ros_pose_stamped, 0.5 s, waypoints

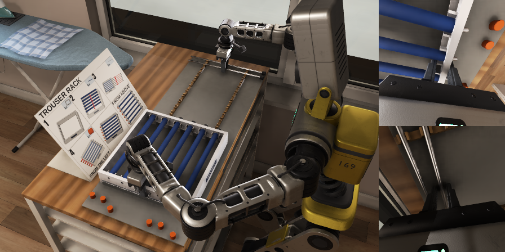R 496 -479 26, 0 0 -100, 1 100 0, 22. L 503 287 48, 0 0 -100, 0 100 0, 24. Base. Camera 67 906 1063, 29 -65 -70, -92 -39 -2
right_pose: {position: {x: 0.4961, y: -0.4787, z: 0.0263}, orientation: {x: -0.006, y: -1.000, z: -0.002, w: 0.000}}
right_gripper: {position: 0.0216}
left_pose: {position: {x: 0.5035, y: 0.2868, z: 0.0479}, orientation: {x: 0.002, y: 1.000, z: -0.001, w: 0.001}}
left_gripper: {position: 0.0239}
base: {forward: 0.0000, left: 0.0000, turn_left: 0.000}

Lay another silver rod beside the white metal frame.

right_pose: {position: {x: 0.4964, y: -0.4786, z: 0.0259}, orientation: {x: -0.006, y: -1.000, z: -0.002, w: -0.001}}
right_gripper: {position: 0.0000}
left_pose: {position: {x: 0.5034, y: 0.2869, z: 0.0479}, orientation: {x: 0.003, y: 1.000, z: 0.000, w: 0.000}}
left_gripper: {position: 0.0004}
